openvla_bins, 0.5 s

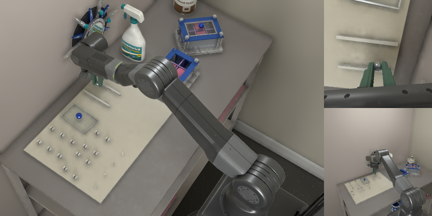R -259 -103 1721, -8 55 83, -93 -34 14, 16. Base. Camera 1445, 8 -55 -83

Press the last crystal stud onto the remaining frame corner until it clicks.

171 86 71 129 126 125 0 128 128 128
